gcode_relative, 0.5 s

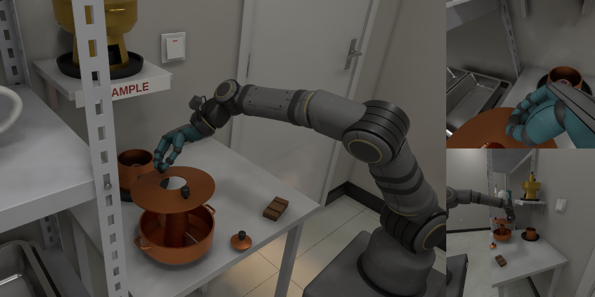R 513 302 992, -24 73 -64, 95 4 -32, 11, tips 13 27 104, 17 50 105, 3 52 104. Base. Camera -37 712 1427, 58 -65 -49, -71 -70 7

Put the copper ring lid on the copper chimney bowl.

G91 G1 X-1.4 Y-1.2 Z-21.4 A1.0 B-3.6 C6.6 S0.0
M100 (thumb) -0.6 0.8 -1.0
